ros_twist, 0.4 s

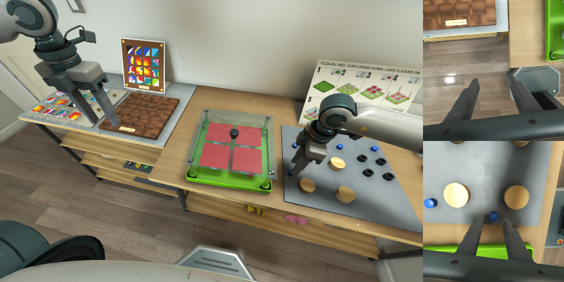R 497 -239 64, 0 0 -100, -98 18 0, 40. L 431 389 257, 0 0 -100, 0 -100 0, 60. Base. Camera 131 14 587, 64 11 -76, 17 -99 0

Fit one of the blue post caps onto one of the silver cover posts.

right_twist: {linear: {x: -0.002, y: -0.003, z: -0.070}, angular: {x: 0.00, y: 0.00, z: 0.00}}
right_gripper: {position: 0.040}
left_twist: {linear: {x: 0.000, y: 0.000, z: 0.000}, angular: {x: 0.00, y: 0.00, z: 0.00}}
left_gripper: {position: 0.060}
cmd_vel: {linear: {x: 0.000, y: 0.000}, angular: {z: 0.000}}
